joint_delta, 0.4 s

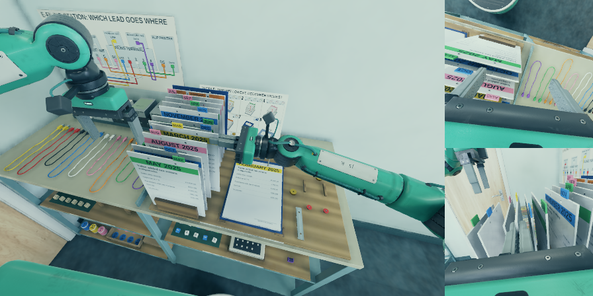R joints 65 34 -79 110 -40 12 -70, 531 102 317, 9 100 -1, 100 -9 -1, 4. L joints 115 69 -94 125 109 -101 57, 436 325 379, 0 0 -100, 0 100 0, 110. Torso joints 706. Base. Camera 137 16 680, 70 11 -70, 16 -99 0

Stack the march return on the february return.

R414628611554532605464496 L500500500500500500499500 B500500500
